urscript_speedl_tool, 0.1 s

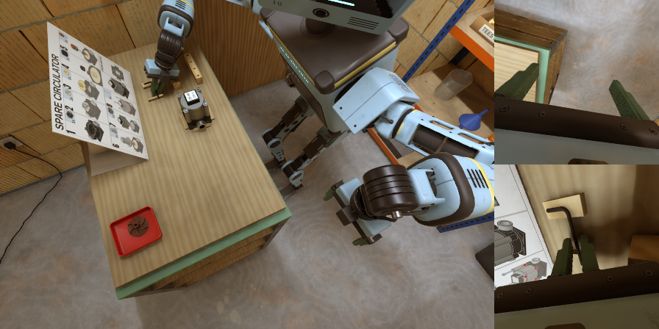R -335 795 679, -45 87 -21, 79 49 37, 14. L 247 606 136, 0 100 0, 46 0 -89, 110. Base. Camera 838, 2 91 41, 100 -3 0

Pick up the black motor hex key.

speedl(in_tool([0.000, 0.002, 0.003, 0.04, -0.01, -0.04]), a=5) # right
rq_move(255) # right
speedl(in_tool([0.000, 0.000, 0.000, 0.00, 0.00, 0.00]), a=5) # left
rq_move(0) # left
set_base([0.000, 0.000, 0.00])
